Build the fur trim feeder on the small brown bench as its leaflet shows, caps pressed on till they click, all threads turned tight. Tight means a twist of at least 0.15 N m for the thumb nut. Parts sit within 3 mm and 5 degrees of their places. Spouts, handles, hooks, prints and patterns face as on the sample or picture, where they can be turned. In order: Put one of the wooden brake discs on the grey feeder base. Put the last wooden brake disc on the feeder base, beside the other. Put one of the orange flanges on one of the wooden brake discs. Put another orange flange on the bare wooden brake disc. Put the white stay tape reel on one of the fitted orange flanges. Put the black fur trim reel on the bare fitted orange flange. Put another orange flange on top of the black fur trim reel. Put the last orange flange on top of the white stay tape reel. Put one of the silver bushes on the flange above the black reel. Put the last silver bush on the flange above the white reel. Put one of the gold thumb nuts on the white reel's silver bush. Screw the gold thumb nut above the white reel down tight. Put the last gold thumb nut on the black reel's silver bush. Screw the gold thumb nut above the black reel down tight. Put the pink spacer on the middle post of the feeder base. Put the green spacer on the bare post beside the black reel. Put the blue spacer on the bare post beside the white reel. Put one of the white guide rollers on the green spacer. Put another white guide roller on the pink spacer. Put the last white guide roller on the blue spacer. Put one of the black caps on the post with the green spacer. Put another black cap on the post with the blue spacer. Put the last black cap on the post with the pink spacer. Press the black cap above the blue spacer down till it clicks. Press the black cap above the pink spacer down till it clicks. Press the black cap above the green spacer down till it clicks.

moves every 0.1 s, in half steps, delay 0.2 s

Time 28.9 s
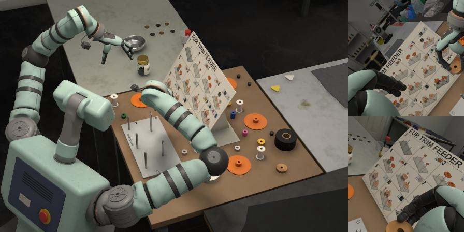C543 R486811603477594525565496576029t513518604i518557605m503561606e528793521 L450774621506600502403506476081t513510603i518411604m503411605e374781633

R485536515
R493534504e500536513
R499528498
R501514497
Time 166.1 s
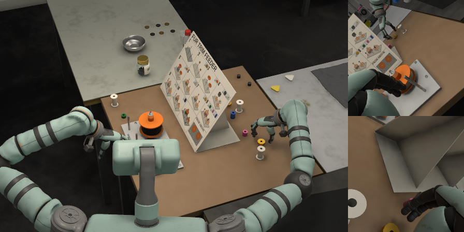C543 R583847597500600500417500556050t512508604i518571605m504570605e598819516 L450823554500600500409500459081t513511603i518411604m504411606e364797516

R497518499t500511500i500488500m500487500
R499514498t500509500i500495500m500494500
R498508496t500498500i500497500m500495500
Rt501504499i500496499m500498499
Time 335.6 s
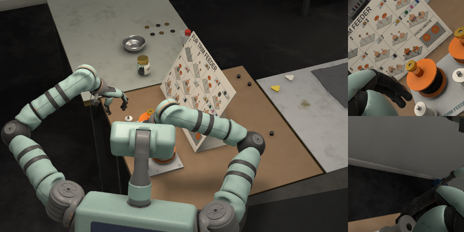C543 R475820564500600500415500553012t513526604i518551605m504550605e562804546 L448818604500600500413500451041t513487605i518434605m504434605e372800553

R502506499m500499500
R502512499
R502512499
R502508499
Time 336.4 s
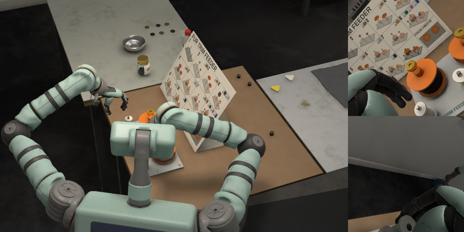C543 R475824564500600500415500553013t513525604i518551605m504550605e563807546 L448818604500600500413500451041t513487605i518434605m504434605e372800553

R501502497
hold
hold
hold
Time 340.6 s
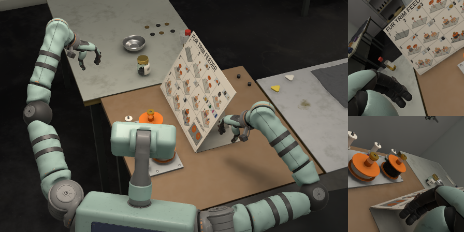C543 R548819573491599508433488573037t513514604i517564605m503564605e605813500 L424788631499600500422500438041t513487605i518434605m504434605e390785560

R555518553493538495500
R558516555495538494500
R562514558495536496500
R569510563495536498500
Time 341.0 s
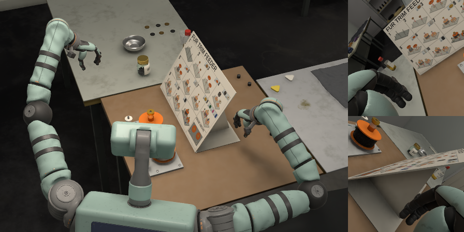C543 R561823584496600505455494589037t513514604i517564605m503564605e604812503 L424788631499600500422500438041t513487605i518434605m504434605e390785560

R577504566496534497500
R582498561496528497500
R581496555498524496500
R570506547498518496500
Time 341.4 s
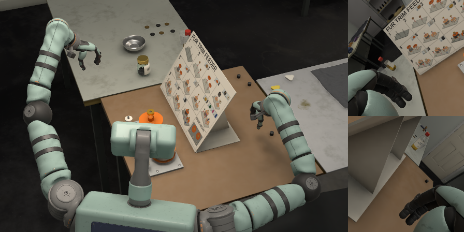C543 R577826598498600501479498598037t513514604i517564605m503564605e601813510 L424788631499600500422500438041t513487605i518434605m504434605e390785560

R553522538501512497500
R532548522501508497500
R513568507501506497500
R502572499
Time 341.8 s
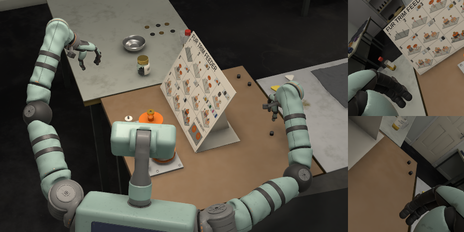C543 R592828609499600500493500600037t513514604i517564605m503564605e596813518 L424788631499600500422500438041t513487605i518434605m504434605e390785560

R499564498
R499548498
R499530498
R498512496
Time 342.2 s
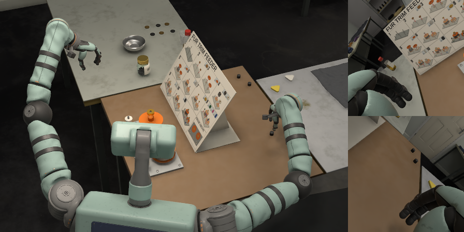C543 R594843610500600500495500600037t513514604i517564605m503564605e597820516 L424788631499600500422500438041t513487605i518434605m504434605e390785560

hold
hold
R499496498
hold
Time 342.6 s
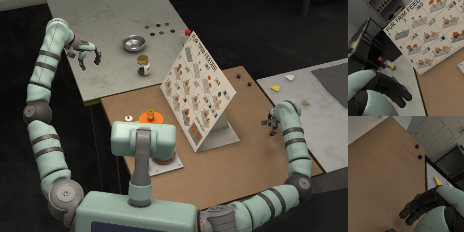C543 R594847610500600500495500600037t513514604i517564605m503564605e598822515 L424788631499600500422500438041t513487605i518434605m504434605e390785560

hold
hold
R496496497
hold
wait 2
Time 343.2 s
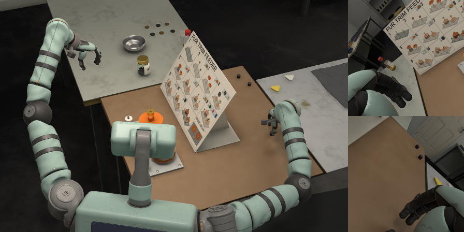C543 R593847610500600500495500600037t513514604i517564605m503564605e598822516 L424788631499600500422500438041t513487605i518434605m504434605e390785560

R501506497t500505500i500495500m500495500
R502514499
R502518499t500505500i500495500m500495500
R501518497t500504500i500495500m500495500
R498514496t500504500i500495500m500495500
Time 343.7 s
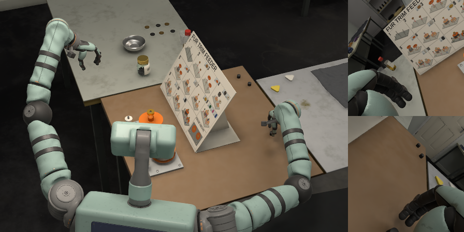C543 R594849610500600500495500600031t513517604i517560605m503561605e598823515 L424788631499600500422500438041t513487605i518434605m504434605e390785560

R499506498t500504500i500495500m500495500
R499500498t500504500i500495500m500495500
Rt500504500i500495500m500495500
Rt500504500i500495500m500495500
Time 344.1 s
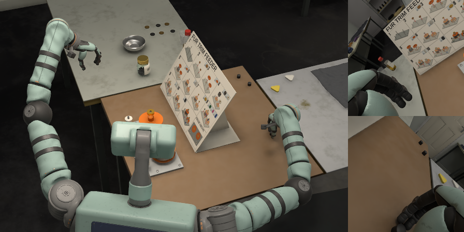C543 R594853610500600500495500600021t513522604i517555605m504555605e598825515 L424788631499600500422500438041t513487605i518434605m504434605e390785560

Rt500505500i500494500m500495500
Rt500505500i500494500m500495500
Rt500499500i500499500m500495500
Rt500504499i500496499m500499499
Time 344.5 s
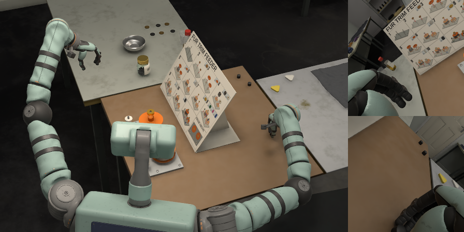C543 R594853610500600500495500600011t513526605i518549606m504548606e598825515 L424788631499600500422500438041t513487605i518434605m504434605e390785560

Rt501509497i500494497m500499498
Rt501514496i500492497m500499498
Rm500497499 L500496496
R499494498
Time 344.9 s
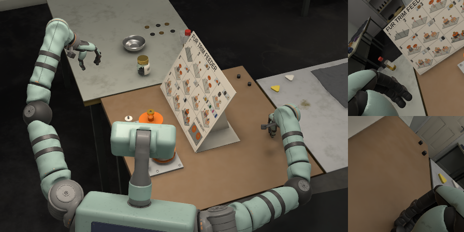C543 R594853610500600500495500600009t513525605i518548606m503547605e598825515 L424789631499600500422500438041t513487605i518434605m504434605e390785560

R499488498t501507498i499495498m500497499
R499472498
R498454496
R495430496500498500500
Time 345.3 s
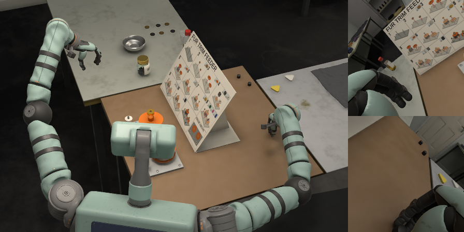C543 R594852610500600500495500600008t513527604i518547606m503548606e598825515 L424788631499600500422500438041t513487605i518434605m504434605e390785560

R492408497
R476400497500496500500
R458400497500494500500
R449402497500494500500
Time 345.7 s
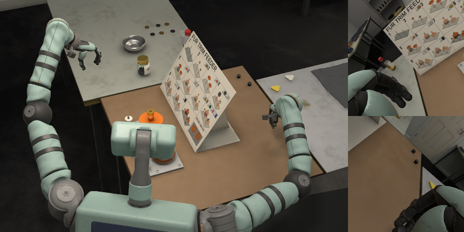C543 R593838610500600500494500600008t513527604i518547605m503548605e597818517 L424788631499600500422500438041t513487605i518434605m504434605e390785560

R446404496500494500500
R444404496501492502500
R442404497501492502500
R442406497502494499500
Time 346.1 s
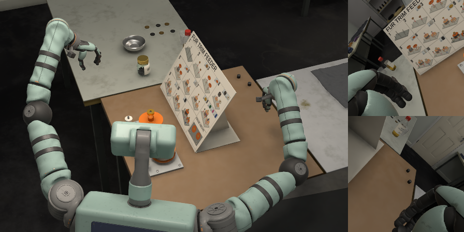C543 R583817610500600500490500599008t513527604i518547605m503548605e593809523 L424788631499600500422500438041t513487605i518434605m504434605e390785560

R439410496502492499500
R432414495501492502500
R427418495501492502500
R419428495502490499500
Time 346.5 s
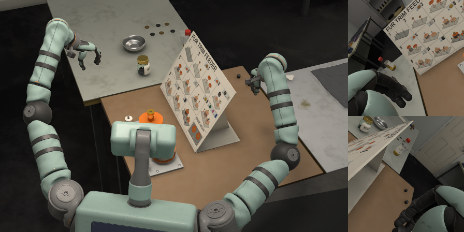C543 R570797609500600501484499599008t513527604i518547605m503548605e585798529 L424788631499600500422500438041t513487605i518434605m504434605e390785560

R410438493502490499500
R403456492503490501500
R399474492501488502500
R398496490500486500500
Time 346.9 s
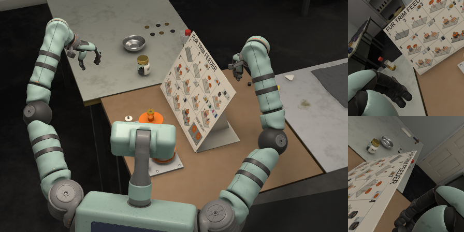C543 R550781609500600502476498597008t513527604i518547605m503548605e573786535 L424788631499600500422500438041t513487605i518434605m504434605e390785560

R396512491500486500500t501510497i499494498m501496498
R399526492501486502500t501511497i499493498
R400534494499486503500
R402538495498484501500
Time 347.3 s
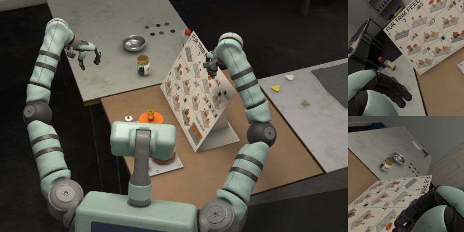C543 R530780608500600502468498595008t513527604i518547605m503548605e567785538 L424788631499600500422500438041t513487605i518434605m504434605e390785560

R404540498500484500500
R405544500500486500500
R407546503498486501500t501509497i500494497
R408548505498488501500t500508498i500495498
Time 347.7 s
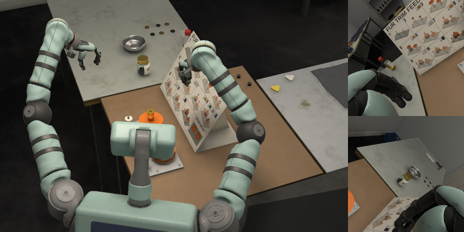C543 R508789607500600501457499590008t513527604i517547606m504548605e559789544 L424788631499600500422500438041t513487605i518434605m504434605e390785560

R409550507500488500500t501510497i500494498
R410552509500490500500t501509498i499495499
R412554510501490502500t501510497i499494498
R413556511501492502500t501511497i499493497
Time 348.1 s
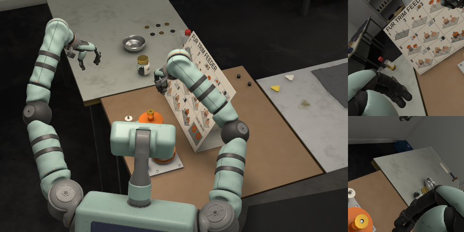C543 R487800609500600500449500586008t513527604i518547605m504548605e547794549 L424788631499600500422500438041t513487605i518434605m504434605e390785560

R416556512501492502500
R423554508503494501500
R434554507503496501500
R457552504501496502500
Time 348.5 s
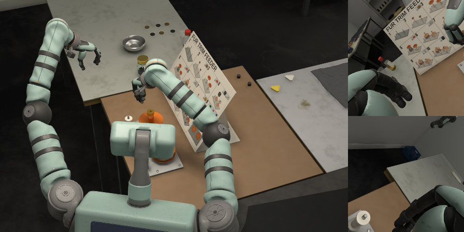C543 R467813612500600499443501582008t513527604i518547605m504548605e533800551 L424788631499600500422500438041t513487605i518434605m504434605e390785560

R480548501
R495538498t501510497i500495498
R503528496t501508498i500496499m500497499
R503512496
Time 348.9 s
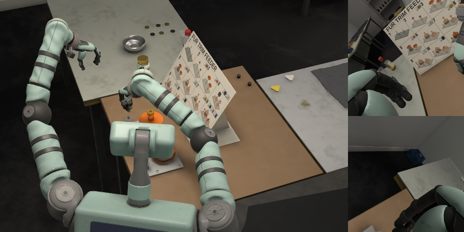C543 R456826614500600500441500580008t513527604i518547605m504548605e525806551 L424788631500600500422500438041t513487605i518434605m504434605e390785560

hold
R503496496t500508498i499495498
hold
hold
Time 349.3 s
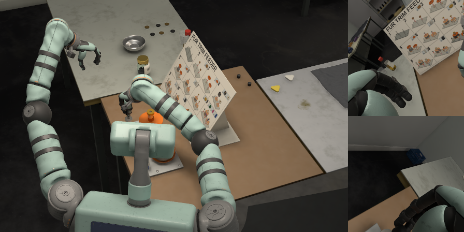C543 R456830614500600500441500581008t513527604i518548606m503548605e526809552 L424788631500600500422500438041t513487605i518434605m504434605e390785560

R504504498
R506512499
R505512497
R503508496
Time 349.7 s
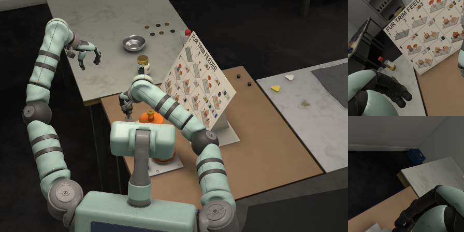C543 R456831614500600500441500581008t513527605i517547605m503548605e526809552 L424788631500600500422500438041t513487605i518434605m504434605e390785560

R503504496
R503504496
R501506497
R501506497
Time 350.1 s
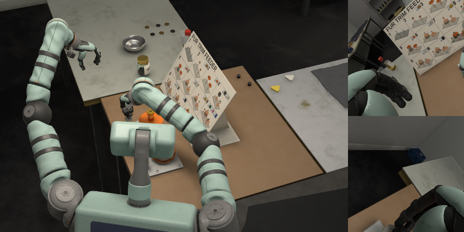C543 R457833614500600500441500581008t513527605i517547605m503548605e527811552 L424788631500600500422500438041t513487605i518434605m504434605e390785560

R503502496
hold
hold
hold
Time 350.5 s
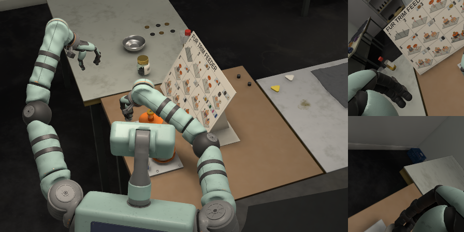C543 R457835614500600500441500581008t513527605i517547605m503548605e527812552 L424788631500600500422500438041t513487605i518434605m504434605e390785560

hold
R505496497
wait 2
R505498497500498500500t500507498 Lt500498500i500502500m500502500
Rt500502499i500498499m500499499 Lt500496500i499502500m500501500
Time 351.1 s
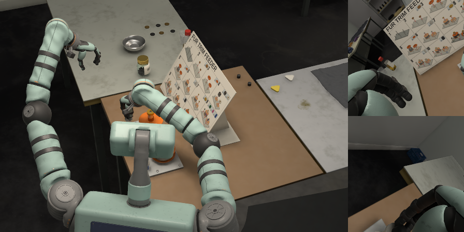C543 R457835614500600500441500581008t513527605i517548605m503548605e527812552 L424788631500600500422500438041t513487605i518434605m504434605e390785560

Rt500499500i500501500m500501500 Lt500499500m500501500
Rt500498500i500501500m500502500 Lt500496499i500502500m500501500
Rt500498500i500501500m500502500 Lt500501500i500500501
R503492496t500497500i500502500m500503500 L500496496499498498500
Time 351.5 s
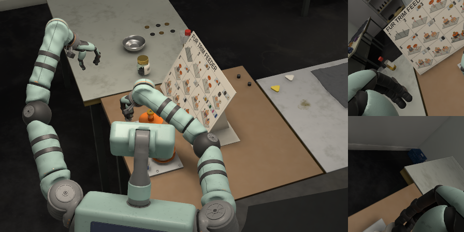C543 R457835614500600500440500580010t513526604i518549606m503548605e528812552 L424788631500600500422500438037t513485605i518436605m504435605e390785560

R502476495t500495500i500507499m500507500 L484490495498494496500
R503460494t500491500i500512499m500511500 L467482493497488495500t500501500
R517452489t500494500i500510499 L459476490495482491500i500500499
R535452480i500505500 L454476490493476490500
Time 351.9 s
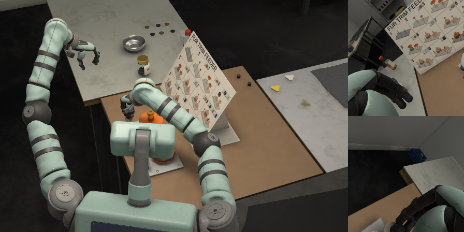C543 R457833614500600500440500580017t513523605i518553606m503552605e527811552 L422788631501600499423500436037t513485604i518435606m504436605e390784560

R559452471 L457478491493476490500
R578450464 L461478491495480491500
R587450455499498498500i500499500 L467482493497486495500
R589454449 L474486493498490496500
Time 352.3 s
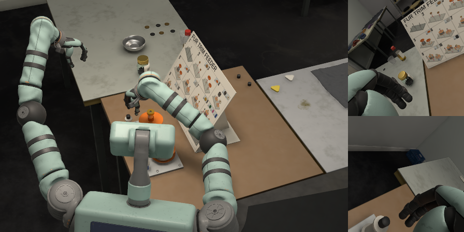C543 R465823610500600500440499580032t513517605i518562605m503561605e535808552 L413784630509600495434502425037t513486604i518436605m504436605e386782557

R586460444 L486490494499494498500
R585464438498498501500
R584470431
R581474426497500499500
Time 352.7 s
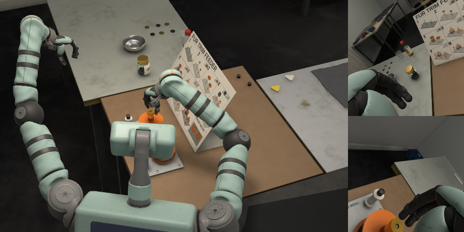C543 R483814600500600501439499580032t513517605i518561605m503561605e554805549 L407781630513599494441503420038t513486604i518435605m504436605e385781556

R577478424497502499500
R577478424497504499500
R578476425497504499500e572492444
R579472427497504499500e566492441
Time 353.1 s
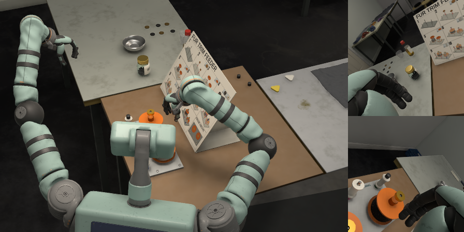C543 R501809585500600501440499580032t513517605i518561605m503561605e573802540 L407781630513599494441503420038t513486604i518435605m504436605e385781556

R582466432497504499500
R581462440
R572464449498502501500
R560468460
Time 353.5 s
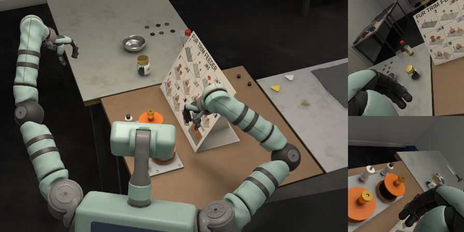C543 R518803570500600501442499582032t513517605i518561605m503561605e589799525 L407781630513599494441503420038t513486604i518435605m504436605e385781556

R546476471
R530484480
R514490488
hold
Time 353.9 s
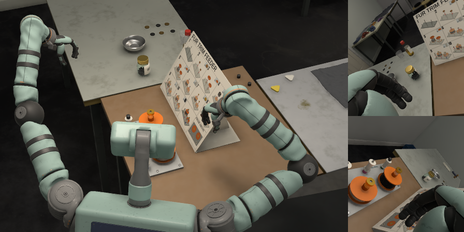C543 R531797561499600500443499582032t513517605i518561605m503561605e597796512 L407781629512599494441503420038t513486604i518435605m504436605e385781556

hold
hold
hold
hold
R499498498 L501498493
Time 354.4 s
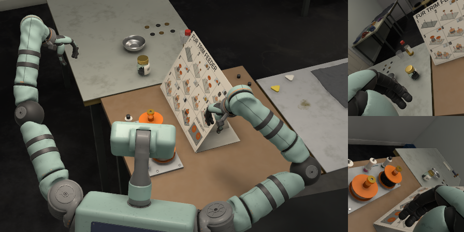C543 R533797560500600500443500582032t513517605i518561605m503561605e598795510 L407781630512599494441503420038t513486604i518435605m504436605e385781556

hold
hold
R499496498
hold
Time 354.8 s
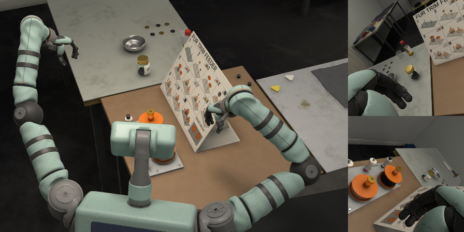C543 R533797560500600500443500582032t513517605i518561605m503561605e598795510 L407781629512599494441503420038t513486604i518435605m504436605e385781555

hold
B500503497
B501507491
B502512484
B502518477
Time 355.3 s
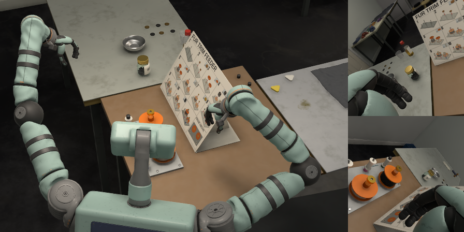C543 R533797559500600500444500583032t513517605i518561605m503561605e598795510 L408781630512599494440503420038t513486604i518435605m504436605e385781556

B503523471
B504528465
B505532459
B506537453
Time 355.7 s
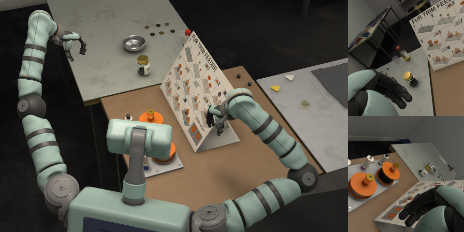C543 R533796557500600500450500587032t513517605i518561605m503561605e595795504 L414781636512599493434503425038t513486604i518435605m504436605e385781564

B507541448
L498498496 B507545443
B508548438
B509552434
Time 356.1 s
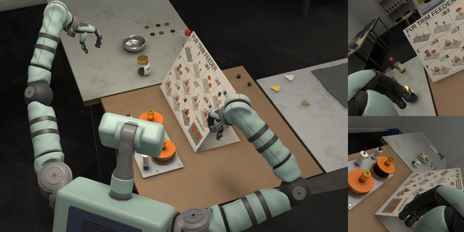C543 R533797552500600500464500593032t513517605i518561605m503561605e587795491 L427781649511599492424503435038t513486604i518435605m504436605e388781580

L499498498 B510555430
B511557427
B511559424
B511562421
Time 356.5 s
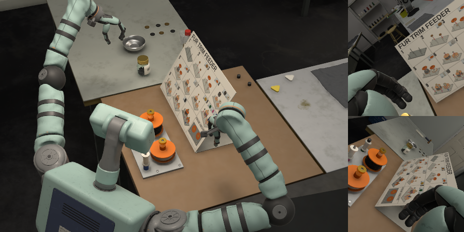C543 R532796545500600500484500599032t513517605i518561605m503561605e572795475 L448781662509599490412503453038t513486604i518435605m504436605e395781602

B512563419
B513564418
B513565417
B512565417
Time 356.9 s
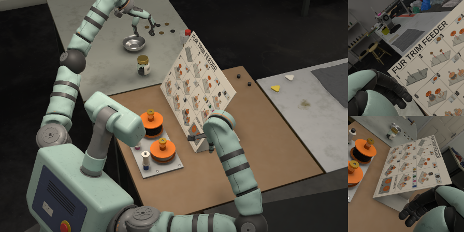C543 R529796538500600500508500600032t513517605i518561605m503561605e551795460 L475781671506599488403503475038t513486604i518435605m504436605e409781625

B512565417
B513565417
B513564418
B512562420
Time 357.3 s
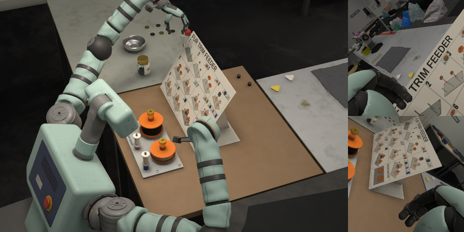C543 R523796531500600500536500593032t513517605i518561605m503561605e519795449 L510781674502599487400503504038t513486604i518435605m504436605e437781651

B511561422
B511559424
B510556428
B509553432
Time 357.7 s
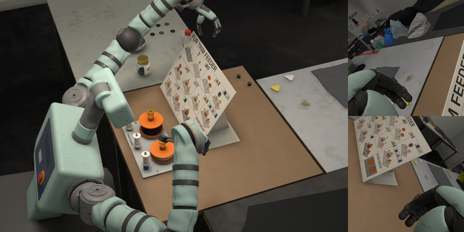C543 R518797527500600500555500584032t513517605i518561605m503561605e500795448 L535781669499599486403503525038t513486604i518435605m504436605e455781661

B509551435
B508547440
B507543445
B506539450
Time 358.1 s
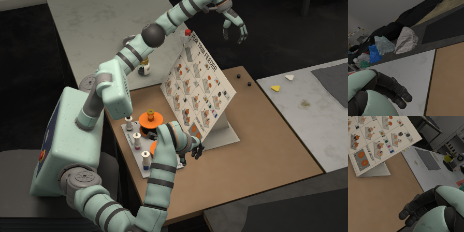C543 R511796524500600500573500569032t513517605i518561605m503561605e472795451 L560781658496599487412503547038t513486604i518435605m504436605e484781669

B506535456
B505530462
B504525468
B503520474
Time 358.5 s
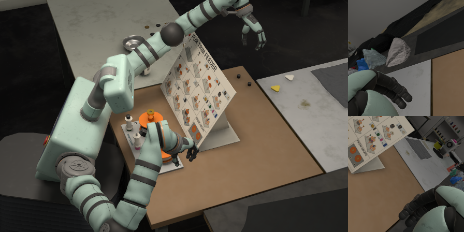C543 R507796522500600500581500559032t513517605i518561605m503561605e461795455 L573781650495599487418503557038t513486604i518435605m504436605e497781670

B502515480
B501511487
B500506494
hold
